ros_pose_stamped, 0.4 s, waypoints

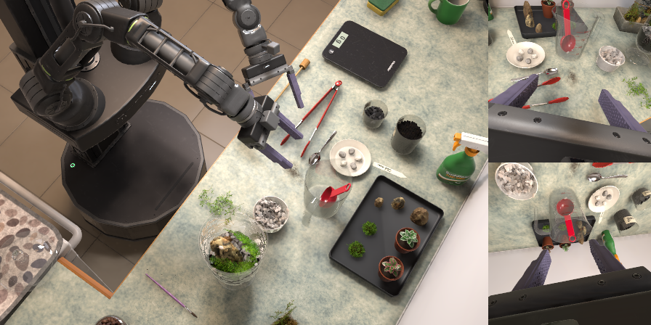R 709 -19 1164, 66 19 -72, -24 97 2, 70. L 598 116 1040, 68 -39 -62, -50 -86 0, 108. Camera 959 -575 2375, -24 35 -91, 83 56 -1
right_pose: {position: {x: 0.7087, y: -0.0193, z: 1.1640}, orientation: {x: -0.110, y: 0.922, z: 0.057, w: 0.367}}
right_gripper: {position: 0.0695}
left_pose: {position: {x: 0.5984, y: 0.1161, z: 1.0397}, orientation: {x: 0.867, y: -0.235, z: 0.424, w: 0.112}}
left_gripper: {position: 0.1076}

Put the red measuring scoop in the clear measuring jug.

finished: true
